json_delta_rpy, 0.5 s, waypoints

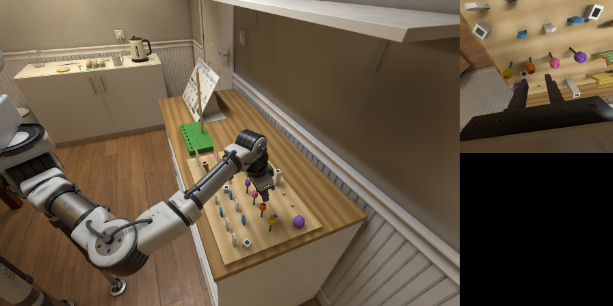R 836 -173 952, 26 2 -97, 0 100 2, 35. Base. Camera 561 -578 1498, 29 73 -62, 93 -37 1

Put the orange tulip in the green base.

{"arm": {"position": {"x": 4.5, "y": -11.2, "z": -51.5}, "rotation": {"roll": -0.8, "pitch": 0.1, "yaw": 0.0}}}
